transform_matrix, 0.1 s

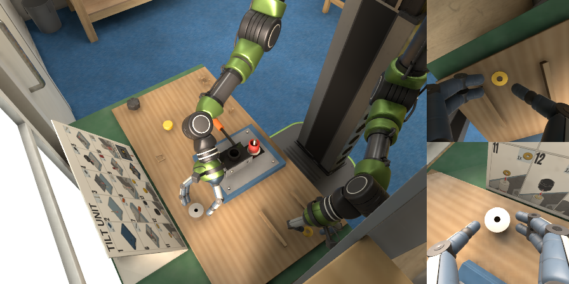R 678 131 51, 58 33 -75, 50 -86 0, 59, tips 0 -39 145, 12 37 146, -12 37 147. L 447 360 34, 1 0 -100, 87 -50 1, 40, tips 0 29 130, 12 -28 130, -12 -28 130. Base. Camera 793 457 886, -27 -49 -83, -85 53 -4
right matrix: 0.643 0.505 0.576 0.678 0.379 -0.863 0.334 0.131 0.666 0.003 -0.746 0.051; gripper: 0.059; thumb: 0.000 -0.039 0.145; index: 0.012 0.037 0.146; middle: -0.012 0.037 0.147
left matrix: 0.499 0.866 0.008 0.447 0.867 -0.499 -0.003 0.360 0.002 0.009 -1.000 0.034; gripper: 0.040; thumb: 0.000 0.029 0.130; index: 0.012 -0.028 0.130; middle: -0.012 -0.028 0.130
base: 0.000 0.000 0.000

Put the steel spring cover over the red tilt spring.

right matrix: 0.643 0.505 0.576 0.686 0.379 -0.863 0.333 0.137 0.666 0.004 -0.746 0.036; index: 0.012 0.038 0.146; middle: -0.012 0.038 0.147
left matrix: 0.499 0.866 0.008 0.447 0.866 -0.499 -0.003 0.360 0.002 0.009 -1.000 0.034; gripper: 0.039; index: 0.012 -0.027 0.130; middle: -0.012 -0.027 0.130
